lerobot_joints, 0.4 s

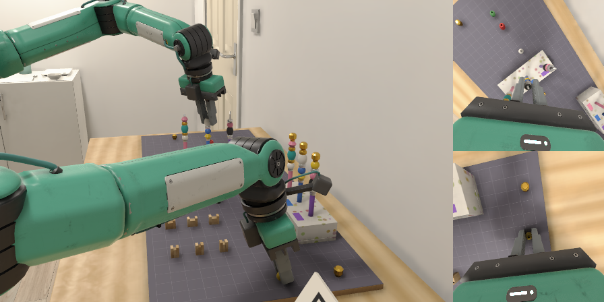R joints 87 51 -95 88 -102 71 -141, 703 -339 29, 27 0 -96, 1 -100 0, 15. L joints 110 27 -108 92 -88 85 -74, 657 145 155, 20 19 -96, 68 -73 0, 18. Torso joints 550. Base. Camera 497 -869 450, 19 92 -35, 98 -20 0
{"right_j1.pos": 87.3, "right_j2.pos": 50.7, "right_j3.pos": -94.6, "right_j4.pos": 88.2, "right_j5.pos": -101.8, "right_j6.pos": 70.7, "right_j7.pos": -140.6, "right_grip.pos": 13, "left_j1.pos": 109.8, "left_j2.pos": 27.4, "left_j3.pos": -107.8, "left_j4.pos": 92.2, "left_j5.pos": -88.2, "left_j6.pos": 85.4, "left_j7.pos": -74.5, "left_grip.pos": 16, "t1.pos": 550.1, "forward.pos": 0.0, "left.pos": 0.0, "turn_left.pos": 0.0}

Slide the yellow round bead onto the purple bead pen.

{"right_j1.pos": 87.3, "right_j2.pos": 50.7, "right_j3.pos": -94.6, "right_j4.pos": 88.2, "right_j5.pos": -101.8, "right_j6.pos": 70.7, "right_j7.pos": -140.6, "right_grip.pos": 10, "left_j1.pos": 109.8, "left_j2.pos": 27.3, "left_j3.pos": -107.8, "left_j4.pos": 92.0, "left_j5.pos": -88.2, "left_j6.pos": 85.4, "left_j7.pos": -74.5, "left_grip.pos": 29, "t1.pos": 549.9, "forward.pos": 0.0, "left.pos": 0.0, "turn_left.pos": 0.0}
